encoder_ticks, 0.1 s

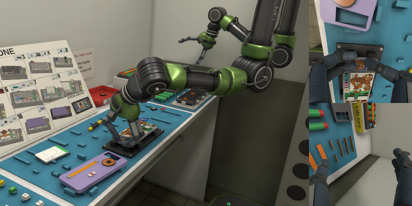R joints 0 -8 130 0 -112 0, 502 -220 178, 76 0 -64, 64 0 76, 126, tips 0 -75 146, 12 74 147, -12 74 147. L joints 58 -3 102 38 -73 121, 363 535 29, 10 1 -100, 99 5 10, 13, tips 0 16 129, 12 -14 131, -12 -14 130. Torso joints 685. Base. Camera -71 1110 425, 47 -81 -35, -86 -52 6
2045,1956,3526,2047,776,2052,126,0,-75,146,12,74,147,-12,74,147,2713,2015,3208,2481,1214,3429,13,0,16,129,12,-14,131,-12,-14,130,685,0,0,2048

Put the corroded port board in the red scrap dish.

2045,1956,3525,2046,776,2052,126,0,-76,146,12,74,147,-12,74,147,2713,2015,3205,2482,1217,3427,14,0,16,129,12,-14,131,-12,-15,131,685,0,0,2048
